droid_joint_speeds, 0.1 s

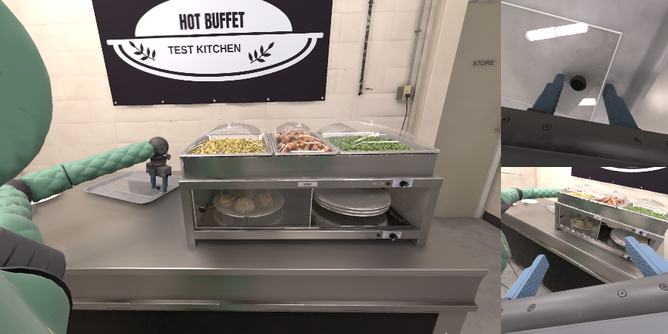R joints 25 45 33 128 -51 85 -37, 472 -402 318, 22 97 -10, 92 -16 37, 110. L joints 126 97 -118 99 78 -103 -155, 535 830 22, -7 15 -99, 40 -90 -17, 56. Torso joints 544. Camera 173 -211 453, 64 70 -32, 73 -69 -2

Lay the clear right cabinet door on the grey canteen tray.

[0.00, 0.00, 0.00, 0.00, 0.00, 0.00, 0.00, 0.00, 0.00, 0.00, 0.00, 0.00, 0.00, 0.00, 0.00, 0.44, 0.000]
